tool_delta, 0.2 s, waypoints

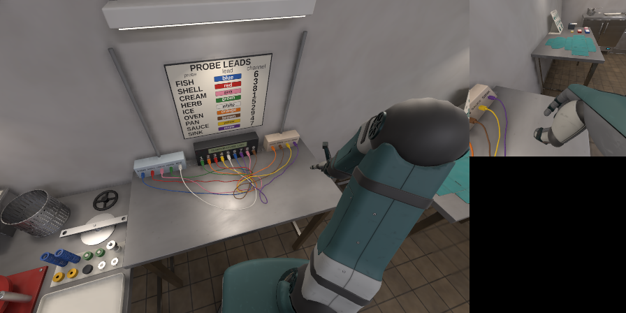R 369 648 516, -36 76 54, 93 32 18, 17, tips 15 24 125, 15 69 125, 6 44 74. Base. Head 0 48. Camera 1661, 0 74 67, 100 0 0

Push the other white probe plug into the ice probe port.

done
